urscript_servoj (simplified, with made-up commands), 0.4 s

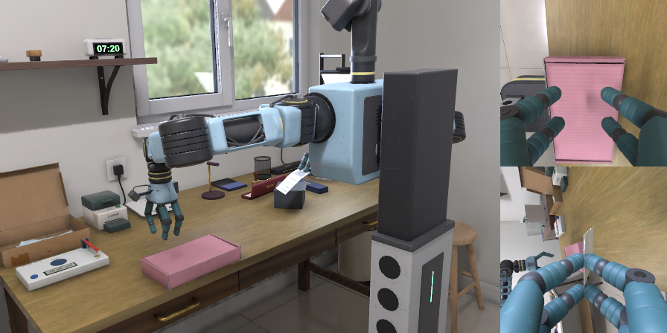R joints -31 66 8 131 -68 38 -64, 379 -154 188, 34 83 -43, -14 -41 -90, 0, tips 19 -5 131, 19 7 130, -19 6 130, -19 -5 130. L joints 94 91 -107 115 -96 78 25, 377 411 136, 0 0 -100, 100 0 0, 39, tips 19 25 131, 19 -31 132, -19 -29 132, -19 28 132. Torso joints 692. Base. Camera -615 979 584, 73 -64 -25, -67 -74 -3
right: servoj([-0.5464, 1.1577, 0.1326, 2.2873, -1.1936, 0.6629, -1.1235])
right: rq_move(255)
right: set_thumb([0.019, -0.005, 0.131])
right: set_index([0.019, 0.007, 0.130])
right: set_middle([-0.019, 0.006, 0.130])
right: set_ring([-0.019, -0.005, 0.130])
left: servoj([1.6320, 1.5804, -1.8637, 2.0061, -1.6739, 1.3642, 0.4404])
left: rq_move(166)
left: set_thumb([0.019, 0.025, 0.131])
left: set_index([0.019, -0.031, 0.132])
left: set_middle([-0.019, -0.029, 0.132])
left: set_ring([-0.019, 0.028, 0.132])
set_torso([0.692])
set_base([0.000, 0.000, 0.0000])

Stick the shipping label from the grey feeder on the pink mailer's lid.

right: servoj([0.2628, 0.8907, -0.5594, 2.1640, -1.5378, 0.9469, -0.8244])
right: rq_move(254)
right: set_thumb([0.019, 0.004, 0.127])
right: set_index([0.019, -0.006, 0.123])
right: set_middle([-0.019, -0.007, 0.123])
right: set_ring([-0.019, 0.008, 0.122])
left: servoj([1.6318, 1.5814, -1.8638, 2.0055, -1.6728, 1.3631, 0.4385])
left: rq_move(188)
left: set_thumb([0.019, 0.022, 0.131])
left: set_index([0.019, -0.023, 0.131])
left: set_middle([-0.019, -0.023, 0.131])
left: set_ring([-0.019, 0.023, 0.131])
set_base([0.000, 0.000, -0.0006])
